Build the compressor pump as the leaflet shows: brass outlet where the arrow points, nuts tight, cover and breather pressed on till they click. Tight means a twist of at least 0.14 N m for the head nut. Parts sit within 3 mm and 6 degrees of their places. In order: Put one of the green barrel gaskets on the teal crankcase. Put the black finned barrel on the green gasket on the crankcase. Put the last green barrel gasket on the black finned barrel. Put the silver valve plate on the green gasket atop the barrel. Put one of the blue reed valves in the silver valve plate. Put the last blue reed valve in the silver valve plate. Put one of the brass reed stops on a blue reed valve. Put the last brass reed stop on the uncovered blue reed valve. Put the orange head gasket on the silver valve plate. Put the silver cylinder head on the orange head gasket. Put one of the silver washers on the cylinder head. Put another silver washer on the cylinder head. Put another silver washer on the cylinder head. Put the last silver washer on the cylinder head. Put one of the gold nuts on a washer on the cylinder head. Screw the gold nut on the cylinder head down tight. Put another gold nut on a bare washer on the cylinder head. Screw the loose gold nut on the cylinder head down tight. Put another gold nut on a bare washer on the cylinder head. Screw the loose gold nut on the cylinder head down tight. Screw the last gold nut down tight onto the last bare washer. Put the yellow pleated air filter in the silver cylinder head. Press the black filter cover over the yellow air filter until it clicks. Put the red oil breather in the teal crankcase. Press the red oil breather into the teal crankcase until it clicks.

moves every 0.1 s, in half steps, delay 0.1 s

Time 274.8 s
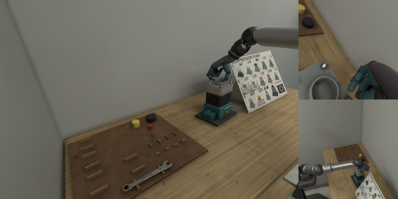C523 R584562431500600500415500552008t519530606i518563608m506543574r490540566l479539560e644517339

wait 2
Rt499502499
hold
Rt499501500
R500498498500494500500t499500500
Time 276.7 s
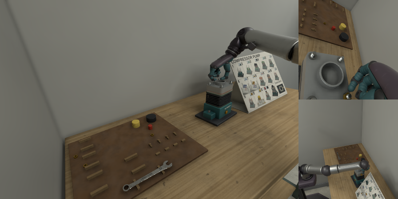C523 R585562431500600500400500499006t517532606i518563608m506543574r490540566l479539560e631529351

Ri500495500
Rt500498500i500495500
Rt501502497i501495497
Rt502513491i503487491m500500498r500500497l500500498
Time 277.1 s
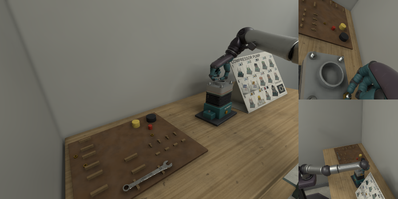C523 R585562431500600500400500500002t517534607i518559608m506543574r490540566l479539560e631529351

Rt503523485i505481485m500500497
Rt503525484i505479484m500500497r500500497l501500497
R500498498500508500500t503526483i505477483m500500497r500500497l501501497
R500498498500522500500m500500497r500500497e534492486
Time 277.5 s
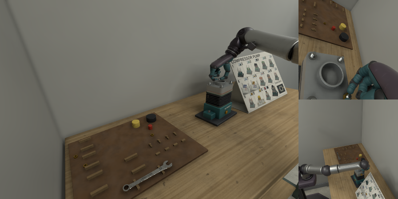C523 R584562431500600500400500499001t518534606i518558608m506543571r490540563l479539557e631529351

R499500496500534500500m500500497r500500497l500500498
R499500496500540502500i505477482m500500497r500500497l500500498
R502500498500544502500
R502500498500544502500m500500497r500501497l500501498
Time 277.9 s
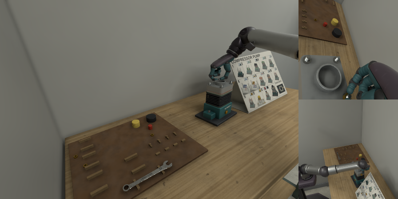C523 R585562431500600500401500515001t517534607i519558608m506543567r490540560l479540554e638526348

R502500498500544500500
R502500498500544500500
R502500498500544500500m500501498r500501499l500501499
R502500498502544500500
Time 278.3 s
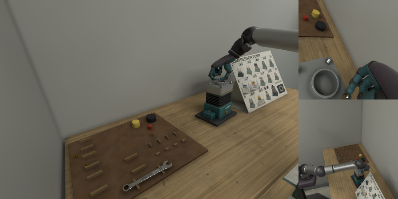C523 R585562431500600499408500540001t517535607i519558608m506543564r490541557l478541552e643520342

R502500498502544500500
R502500498502544500500t505525482m500501499r499502499
R502500498500544500500
R502500498500544500500e490460472
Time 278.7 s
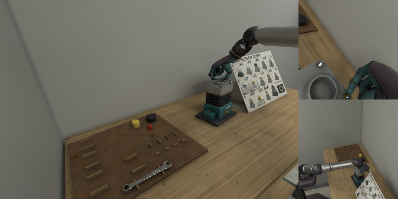C523 R585562431500600500422500562002t517535607i519558608m506545563r490542556l478541551e645513336

R502500498500544500500
R502500498500544500500
R502500498500544500500
R501500496500544500500
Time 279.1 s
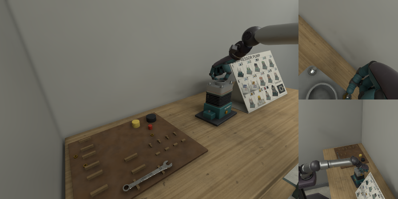C523 R585562431500600500440500580002t517535607i519558608m506545562r490543556l478541551e642506331

R501500496502538500500
hold
hold
hold
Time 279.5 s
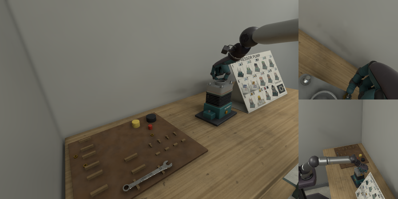C523 R585562431499600500460499591002t517535606i519558608m506545562r490543556l478541551e637499327

hold
Rt504520488i504481487
R500500498t501507496i501493496
Rt500499500i500501500
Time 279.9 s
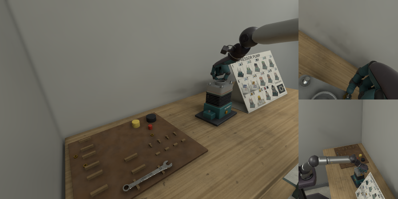C523 R585562431499600501460499592002t517535607i519558608m506545562r490543556l478541551e637499327

Rt500497500i500503500
Rt500494502i500505500
Rt500495501
Rt500499500i499503500m500499503r500499502l500500502
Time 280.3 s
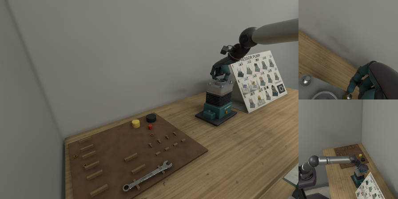C523 R585562431500600500460499592008t517530607i518562608m506545562r490543556l478541551e637499327

Rt501501499m500499506r501497503l500499504
Rr500499505l500499503
Rm500500506r500499503l501498504
Rm500500506r500500502l501499504
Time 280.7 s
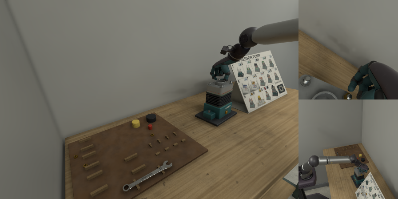C523 R585562431500600500460499592009t517530607i518564608m506544568r490541560l478540555e637499327

Rr500500502
Ri500499499r500500502
Rm500500502r500500502l500500501
Rr500500502
Rr500500502l501500501
Rr500500502
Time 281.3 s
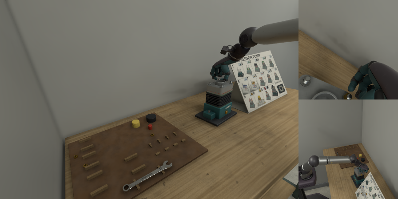C523 R585562431500600501460499592008t517530607i518563608m506544574r490541564l478539559e637499327

R500498498498484498500
R500498498498454498500
R500498500498428498500e552576548
R500498500500412500500
R500498498500408500500
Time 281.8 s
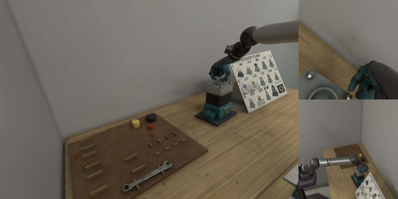C523 R585562431501600499442501582008t518530607i518563608m506544574r490541565l479539560e641505331

R497498497500406502500
R497498497500406502500
R498500498500406500500
R497500497500424500500
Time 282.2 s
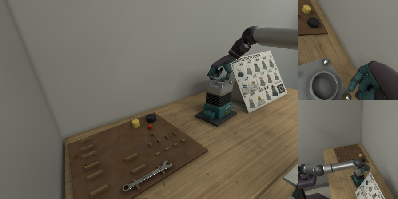C523 R585561431501600500406500534008t518530607i518563608m506544574r490541565l479539560e641523345

R497500497500452500500
hold
hold
hold
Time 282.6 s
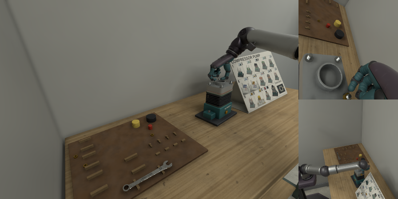C523 R585562431500600500400500507008t518530607i518563608m506544574r490541565l479539560e635527350

hold
Rt500505500i501495500
hold
Ri501495500
Rt500498500i500495500
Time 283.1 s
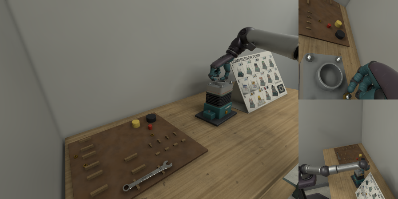C523 R585562431500600500400500507003t518533607i518560608m506544574r490541565l479539560e635527350

Ri500499500
Rt501508495i501492495m500500498r500500499l500500499
Rt502519489i503484488m500500497r500500497l500500497
Rt503524484i505478483m500500497
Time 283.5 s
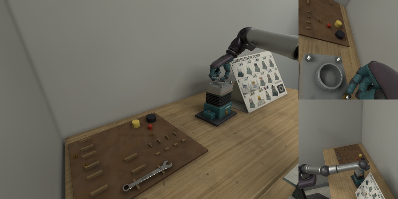C523 R584562431500600500400500507002t518533606i518557608m506544574r490541565l479539559e634527350

R499498496500502500500m500500497r500500497l501500497
R499500496498510500500t503525484i505476482m500500497r500500497
R499500496498520500500t503525483m500500497l501501498
R499502496498526500500m500500497r500500497l500500498e529490483
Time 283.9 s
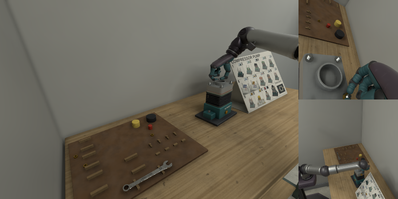C523 R585561431500600500400500508001t518534606i519558608m506544570r490540561l479540556e635527349

R500502498500530500500
R500502498500530500500i506476480m500500497r500501497l500500498
R500502498502532500500
R500502498500532500500m500500497l500501498
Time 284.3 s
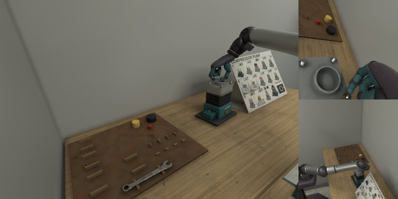C523 R585561431500600499403500524001t517534607i518558609m506544566r490541558l479540553e640524346

R500502498500532500500
R500502498500532500500m500501498r499501499l500501499
R500502498500532500500
R500502498502532500500
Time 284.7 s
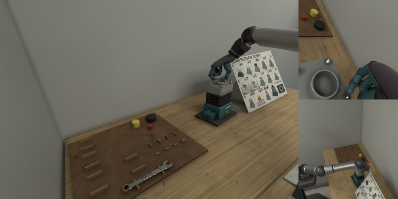C523 R585561431500600499409500541001t516534607i518558609m506544563r490542557l478541552e643520342

R502502498500532500500
R502502498502532500500e507474478
R502502498500532500500
R502502498500532500500
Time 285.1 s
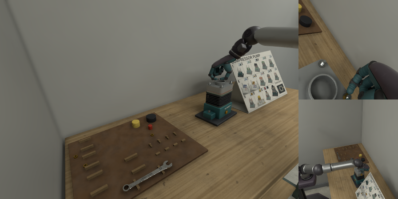C523 R585561431500600499419500559002t516534607i518558609m506545563r490542556l478541551e645514337

R502502498500530500500
R500502498500522500500
hold
hold
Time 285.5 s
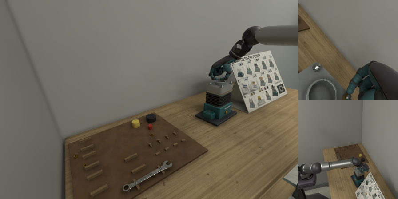C523 R585561431500600499428500570002t516534607i518558609m506545563r490542556l478541551e644511335

hold
Rt504520488i504480486r500501499
Rt501507496i501493496r500501500
Rt500499500i500501500r500499500
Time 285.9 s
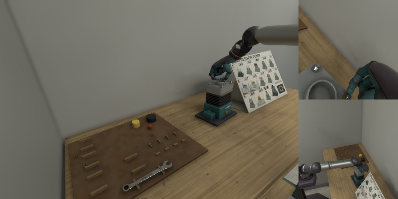C523 R585561431500600499429500571002t516534607i518558609m506545563r490543556l478541551e644510334

Rt500496500i500503500r500499500
Rt500495501i500505500
hold
Rt500499500i499503500m500499502r500500502l500499501
Rt501501499m500499506
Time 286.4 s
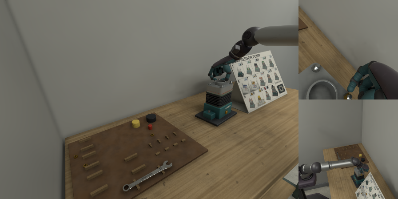C523 R585562431500600499430501571009t516529607i518562608m506545563r490542556l478541551e644511334

Rr500499506l501498505
Ri500500499m500500506r500499504l501499504
Rm500500506
Rr500500502l500500502
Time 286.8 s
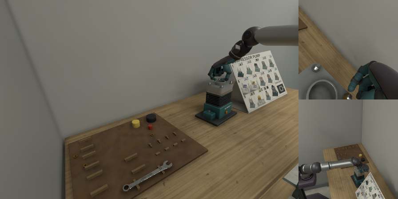C523 R585562431500600499430500571008t517530606i518563608m506544570r490541562l479539556e644510334

hold
Rm500500501r500500502l500500502
Rm500500501r500500502
Rr500500502l501500502
Rr500500502
R502496498502486500500
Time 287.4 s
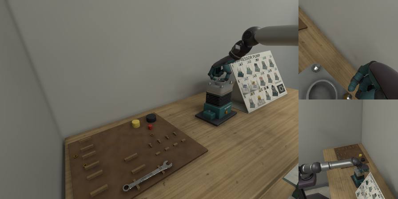C523 R585562431500600499430500571008t517530606i518563608m506543574r490541565l479539559e644510334

R502496498502460500500
R502496498502436500500
R498498498502422500500
R497500497500418500500
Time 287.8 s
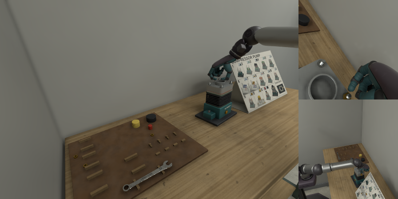C523 R585561431500600500415500552008t517530606i518563608m506543574r490541566l479539560e645515338

R497500497500418500500
R497500497502418500500
R497498497504420501500
R499498494511422502500
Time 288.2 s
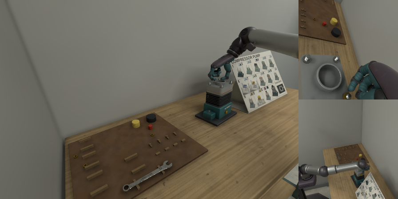C523 R585562432500600501400500507008t517530606i518563608m506543574r490541566l479539560e637526348

R498498492521424504500
R500498492524438505500
R501496494517462504500
hold
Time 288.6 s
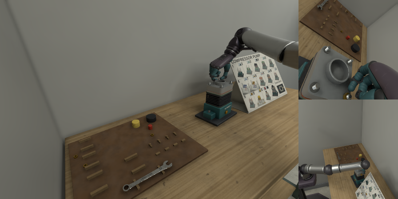C523 R584561431495599512407499464008t517530606i518563608m506543574r490541566l479539560e625532354

hold
hold
hold
Rt500505500i500495500
hold
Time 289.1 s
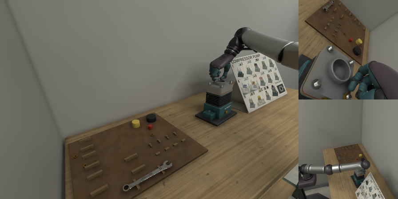C523 R584561431494599513407499463008t517531606i518563608m506543574r490541566l479539560e624532354

Ri501495500
Rt501498500i501495500
Ri500499500
R499500496t501502498i501497498m500500499r500500499l500500499
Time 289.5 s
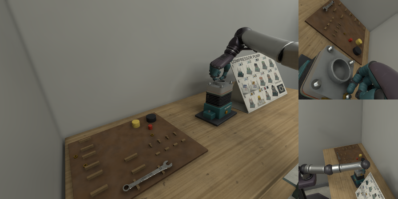C523 R584561431494599513407499463003t518533606i519558608m506543574r490541566l479539560e624532354

R501500496498506498500t500504498i500496497m500500498r500500498
R499500496493516495500i500496498l500500498
R500502498488524492500t500504499m500500498r500500498
R498502498484530493500t501504498i501495497
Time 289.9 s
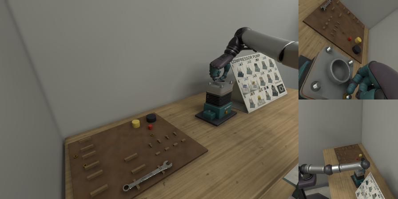C523 R584561431496599511405500468002t517534606i518558608m506543572r490541564l479539558e625531354

R500502500485532495500t501505498i501494497m500500498l500501499
R500502500485532497500i501493497r500500499
R500502500489532498500t502506497e527500494
R500504500494532499500t503507497i502492496m500500499r500500499l501500499
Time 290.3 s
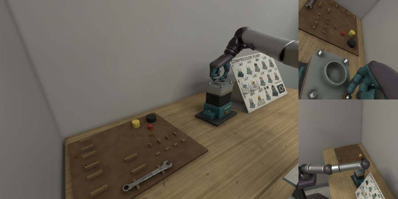C523 R584561431500600502401500485002t516534606i518558608m506544570r490541563l478540557e625531354

R500504498498532500500
R500502498500532500500t503508496i502490495r500501499
R499502496500532500500
R499502496500532500500t503510495i501489494m500500499l500500499
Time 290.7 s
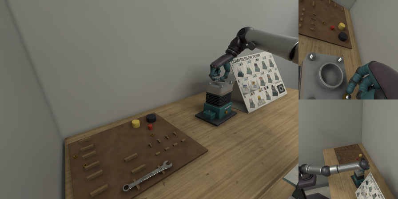C523 R585561431500600500400500503002t516534606i519558608m506544569r490541562l479540556e632529351

R499504496500526500500
Rt504511495i502488493r500500499
hold
Rt505512494i502487492m500500499
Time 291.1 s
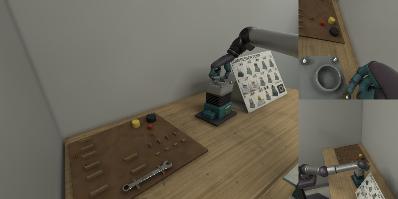C523 R585561432500600500401500517002t516534606i520558608m506544569r490541561l479540555e638526348

hold
Rt504513493i500486491r500500499l500501499
R498502492t503510495i499488493
Rt502504498i500496498l501500500
R499502496t501499500i502501500r500500501l500499501
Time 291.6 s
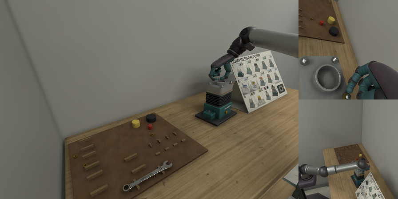C523 R585561431500600500401500517002t515534606i519558608m506544568r490541560l478541554e638526348

Rt501496501i502503500
Ri501503500
Rt500497500
Rt500500499i500503500m500500502r500500501l501500501
